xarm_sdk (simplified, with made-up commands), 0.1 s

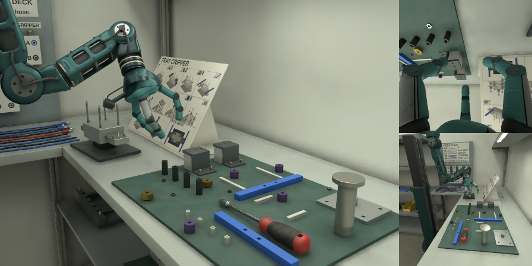R 410 -205 123, 40 -22 -89, 76 63 18, 77, tips 0 -47 152, 40 23 152, -41 24 152. Base. Camera -260 -924 361, 72 64 -26, 66 -75 0
arm.set_servo_cartesian([410.3, -204.8, 122.8, 168.3, 24.5, 124.8])
arm.set_gripper_position(444)
arm.move_thumb(0.0, -46.8, 152.3)
arm.move_index(40.5, 23.4, 152.2)
arm.move_middle(-40.8, 23.6, 152.3)
base.move(0.0, 0.0, 0.0)

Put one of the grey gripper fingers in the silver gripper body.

arm.set_servo_cartesian([416.2, -215.3, 121.1, 173.9, 19.2, 132.9])
arm.set_gripper_position(445)
arm.move_thumb(0.0, -47.1, 152.4)
arm.move_index(40.9, 23.4, 152.3)
arm.move_middle(-40.6, 23.2, 152.2)
